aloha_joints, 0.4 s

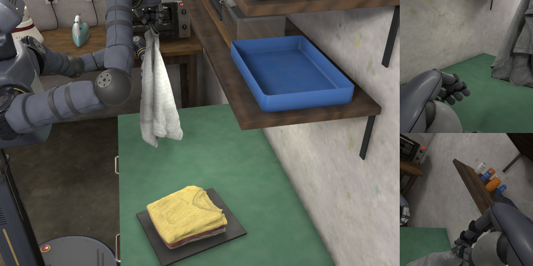R joints 108 21 -60 92 85 -75 26, 507 56 1378, 19 23 -95, 60 74 30, 0, tips 14 37 125, 21 49 125, 7 49 126, -13 47 122, -28 49 109. L joints 28 49 -5 72 113 -88 -27, 514 344 1022, -25 -69 -68, -80 54 -25, 57, tips 15 -11 124, 21 -83 125, 4 -83 125, -13 -83 122, -28 -86 109. Torso joints 747. Base. Camera 387 -1309 1856, 17 81 -56, 98 -22 -2
[0.487, 0.857, -0.089, 1.261, 1.965, -1.539, -0.479, 0.60, 0.015, -0.011, 0.124, 0.021, -0.083, 0.125, 0.004, -0.083, 0.125, -0.013, -0.083, 0.122, -0.028, -0.086, 0.109, 1.878, 0.358, -1.045, 1.604, 1.487, -1.317, 0.460, 0.00, 0.014, 0.037, 0.125, 0.021, 0.049, 0.125, 0.007, 0.049, 0.126, -0.013, 0.047, 0.122, -0.028, 0.049, 0.109, 0.747, 0.000, 0.000, 0.000]

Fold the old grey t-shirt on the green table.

[0.445, 0.839, -0.072, 1.251, 2.007, -1.502, -0.344, 0.60, 0.015, -0.010, 0.124, 0.021, -0.083, 0.125, 0.004, -0.083, 0.125, -0.013, -0.083, 0.122, -0.028, -0.086, 0.109, 1.821, 0.360, -0.983, 1.548, 1.603, -1.303, 0.235, 0.00, 0.019, 0.070, 0.109, 0.019, 0.031, 0.116, 0.005, 0.039, 0.120, -0.013, 0.046, 0.122, -0.028, 0.049, 0.109, 0.748, 0.000, 0.000, 0.000]
